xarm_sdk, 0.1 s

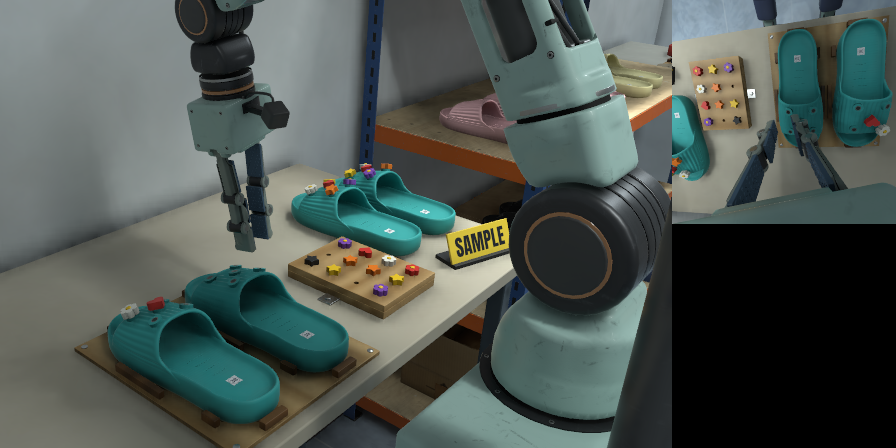R 473 -37 119, -11 -11 -99, -20 98 -8, 27. Base. Camera -152 570 535, 57 -71 -42, -77 -64 5
arm.set_servo_cartesian([472.7, -37.4, 119.5, -175.1, -7.3, -168.9])
arm.set_gripper_position(165)
base.move(0.0, 0.0, 0.0)

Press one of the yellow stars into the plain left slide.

arm.set_servo_cartesian([462.3, -85.3, 113.6, -176.3, -5.0, -165.8])
arm.set_gripper_position(168)
base.move(0.1, 0.1, 0.0)
